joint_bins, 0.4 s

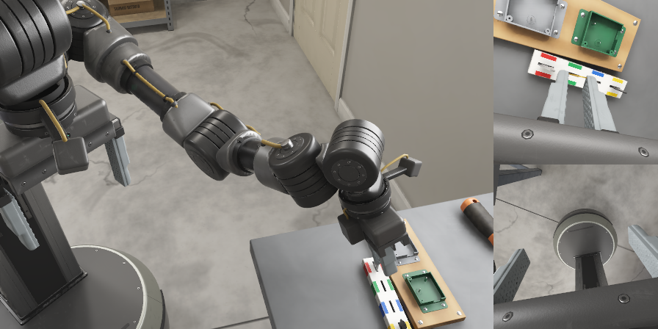R joints 153 -9 -146 77 -28 74 -173, 526 -40 293, 0 0 -100, 0 -100 0, 110. L joints 68 3 -15 56 30 -105 38, 772 279 66, 35 10 -93, 82 -51 25, 18. Torso joints 596. Camera 901 -172 678, -49 54 -69, 75 66 -2

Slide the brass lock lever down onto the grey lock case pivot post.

128 128 128 128 128 128 128 255 119 121 196 150 149 130 124 30 128
